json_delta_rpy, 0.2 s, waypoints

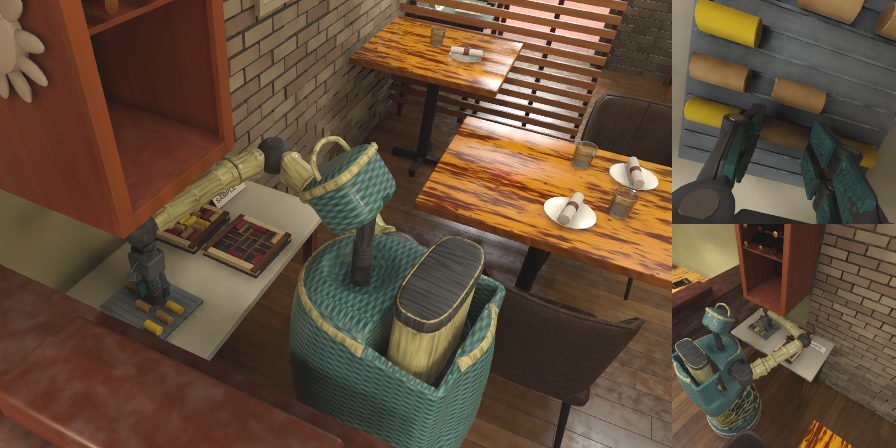R 630 132 48, 0 0 -100, 100 7 0, 48. Base. Camera -338 755 1202, 40 -66 -64, -83 -55 5

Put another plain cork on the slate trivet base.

{"arm": {"position": {"x": 0.7, "y": -3.7, "z": 18.0}, "rotation": {"roll": 0.0, "pitch": 0.0, "yaw": -0.8}, "grip": 0.35}}
